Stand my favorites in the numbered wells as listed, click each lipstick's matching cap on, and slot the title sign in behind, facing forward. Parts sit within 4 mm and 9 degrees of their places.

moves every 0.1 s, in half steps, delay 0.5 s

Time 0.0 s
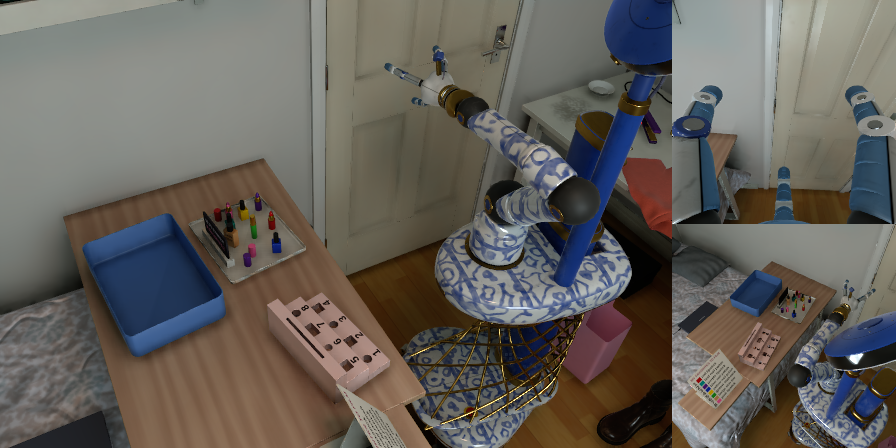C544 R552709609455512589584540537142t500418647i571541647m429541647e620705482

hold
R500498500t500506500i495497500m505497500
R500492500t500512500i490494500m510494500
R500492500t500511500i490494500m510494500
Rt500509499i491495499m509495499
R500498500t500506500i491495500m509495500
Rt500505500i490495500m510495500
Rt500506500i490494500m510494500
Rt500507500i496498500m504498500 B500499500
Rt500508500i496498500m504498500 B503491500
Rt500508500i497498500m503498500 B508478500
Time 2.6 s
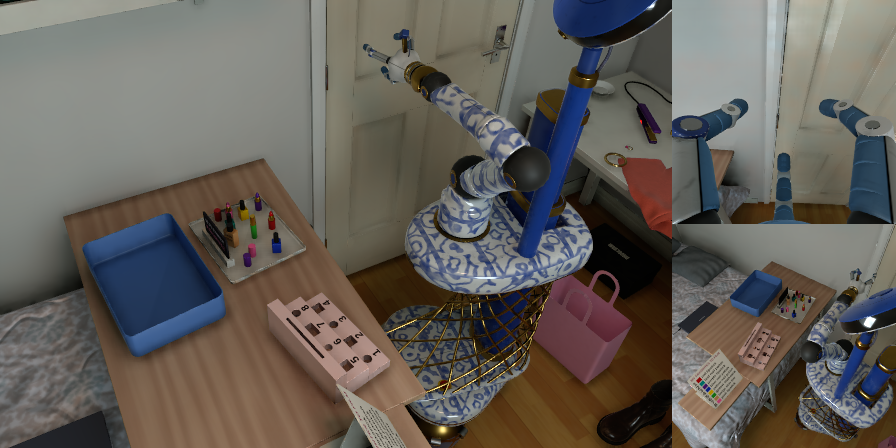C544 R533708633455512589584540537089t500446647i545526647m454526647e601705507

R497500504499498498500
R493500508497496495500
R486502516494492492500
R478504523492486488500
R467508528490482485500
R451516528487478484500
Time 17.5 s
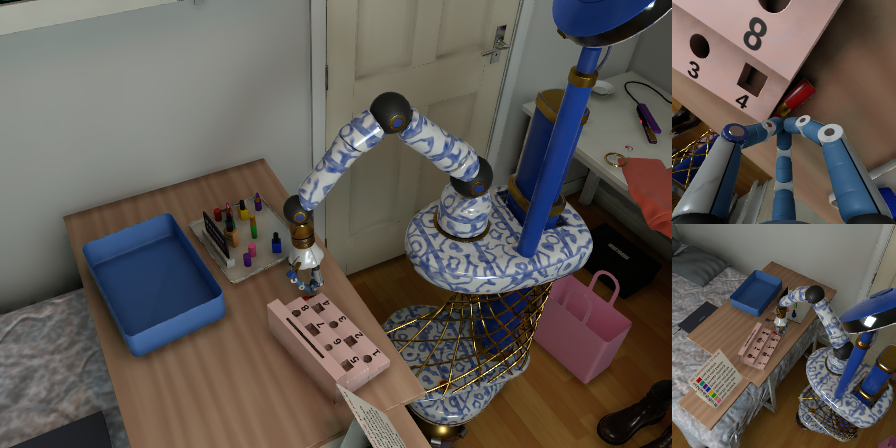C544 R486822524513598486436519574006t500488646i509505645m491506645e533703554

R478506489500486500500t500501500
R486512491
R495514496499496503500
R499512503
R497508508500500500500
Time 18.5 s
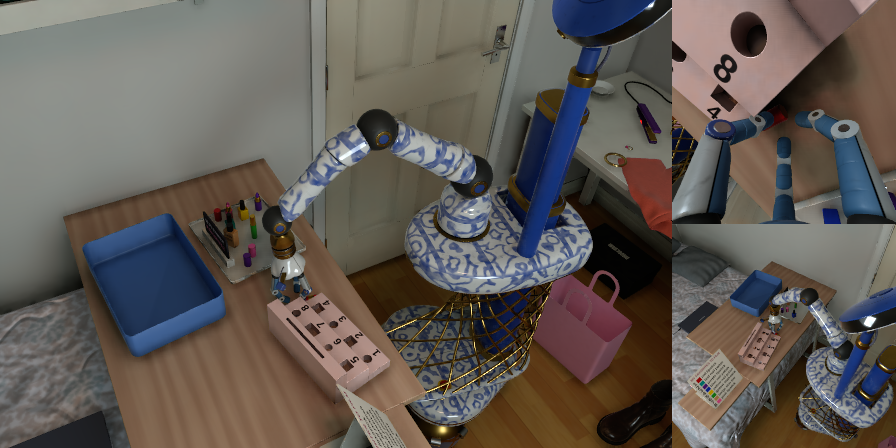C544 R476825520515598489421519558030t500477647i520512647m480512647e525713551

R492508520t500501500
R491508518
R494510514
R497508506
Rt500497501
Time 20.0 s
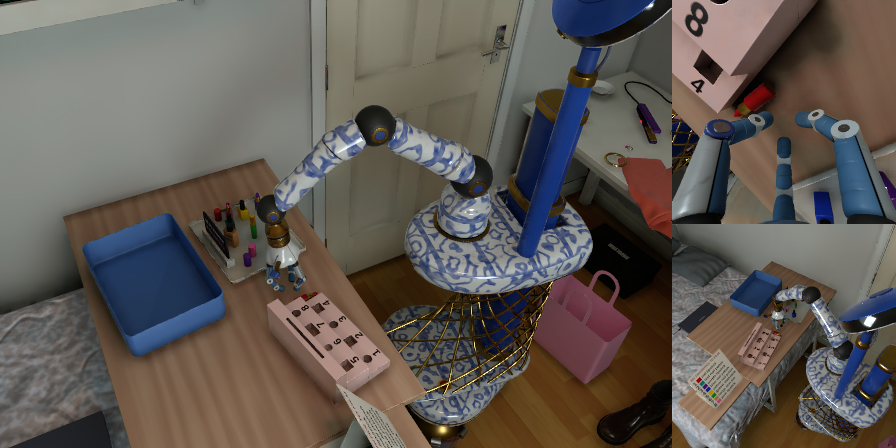C544 R472823528515598489421519559029t500477647i520512647m480512647e524713555

R505500479497488495500
R508500469495484494500
R510500463494480492500
R508504469496484493500e486522498
R506508477497488495500e487520500
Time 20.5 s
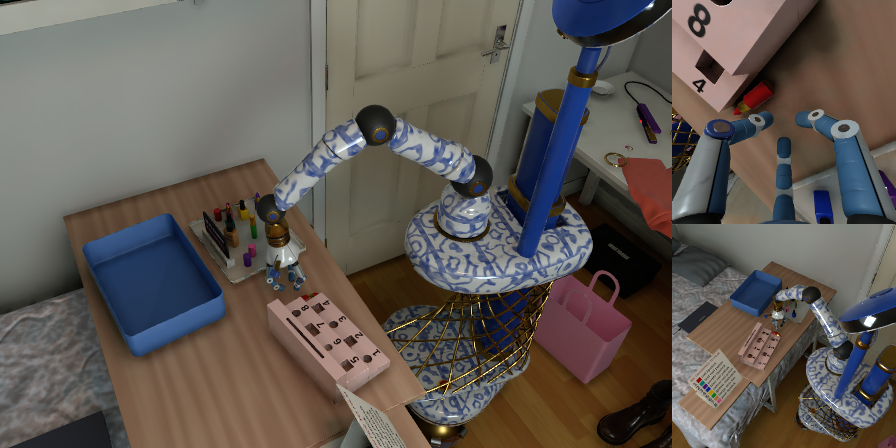C544 R472823528516598489421519558029t500477647i520512647m480512647e524713555

R503512487e492514497
R502516495499498498500e494512497
R501516497e494510497
R502514499
R500508500
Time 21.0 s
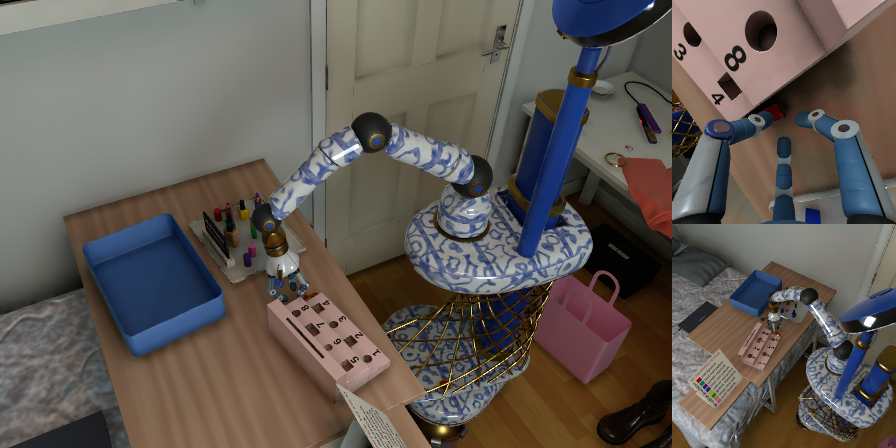C544 R475824519523596488415526545029t500477647i520512647m480512647e522717554

hold
R497502506
R495502512t500502500
R492502515
R493502517t500503500
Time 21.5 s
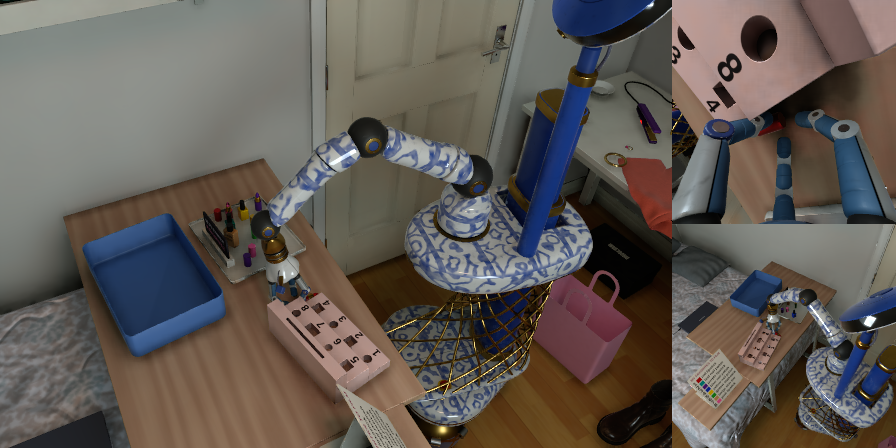C544 R475827518525596488414528543030t500477647i520512647m480512647e520720553

R491504518
R492506520t500504499
R492506520
R492506520t500505499
R491506518t500505499
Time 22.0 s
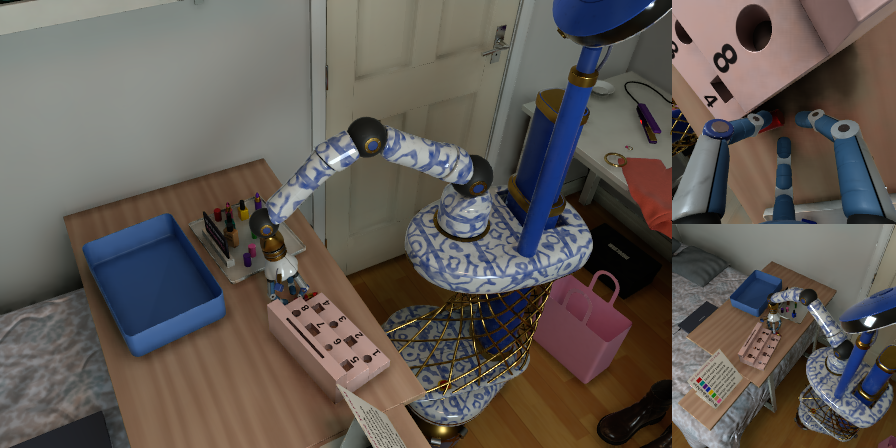C544 R474827520525596487414528543031t500475647i520512647m480512647e520720554

R492506515t500506499
hold
Rt500505498
Rt500505498
hold
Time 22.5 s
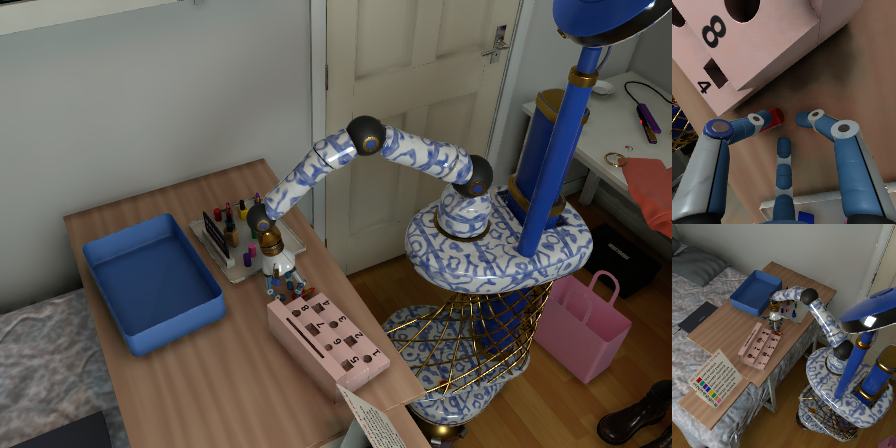C544 R472826524525596487414528543031t500476647i520512647m480512647e519721556

hold
hold
R496506509
R493504513
R492504515
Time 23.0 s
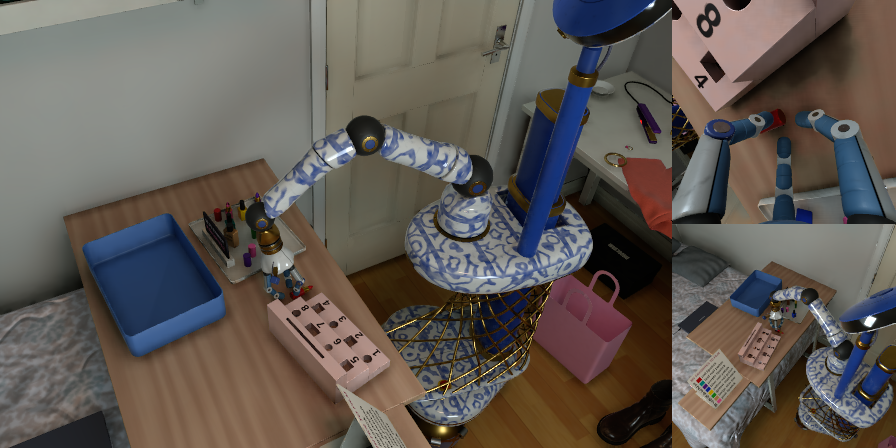C544 R471827525525596487414528543029t500478646i520512647m480512647e519721557

R492502515
R494502514
R495502512t500502500
R497498508t500501500
R497494504499500503500
R501486502497500508500t500500501
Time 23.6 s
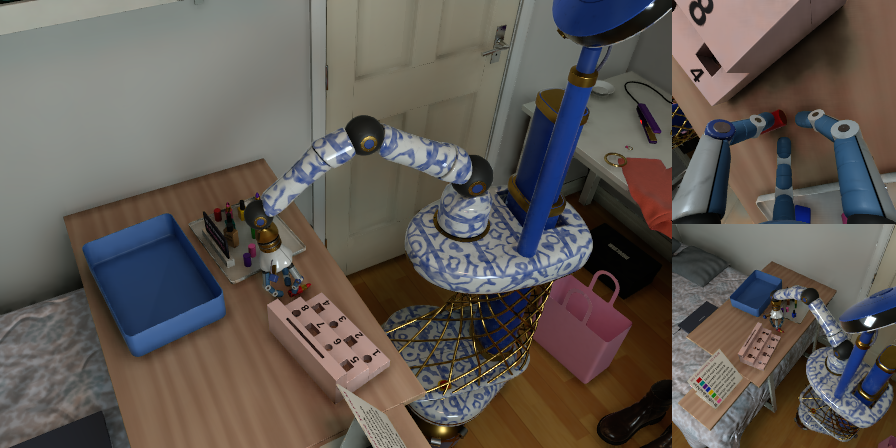C544 R470826527525596488414528543028t500479646i520512647m480512647e518721557

R503480501495500516500t500498501
R508470503491502530500t500497501
R513464504485504541500
R531474508484506547500
R546490515485506549500
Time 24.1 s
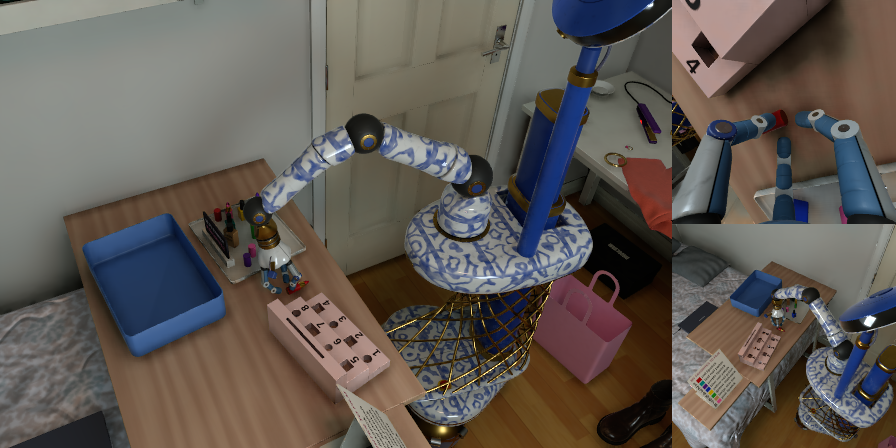C544 R469826529524596487414527543027t500481646i520512647m480512647e518721558

R553500515485506549500
R555504519485506549500
R553504520486504548500
R549504517485504546500
R539502509487504536500
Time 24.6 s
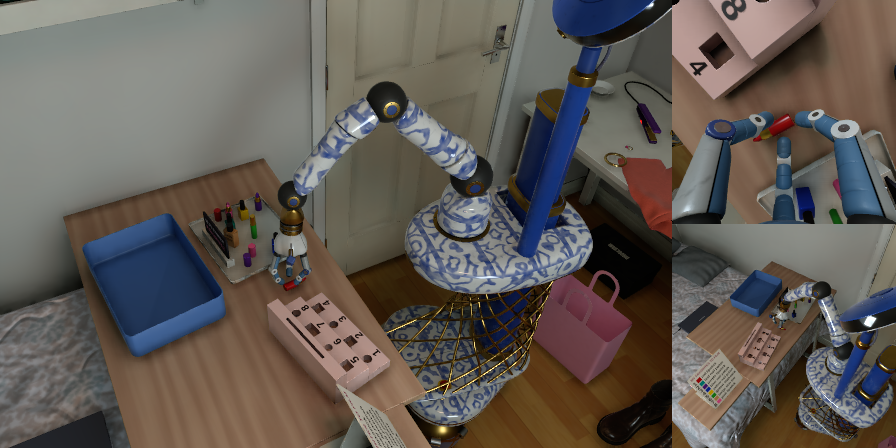C544 R473819530491597476410502544029t500478647i520512647m480512647e531703565

R525500505491502522500
R512500501497500511500
R503502501497500504500
hold
hold
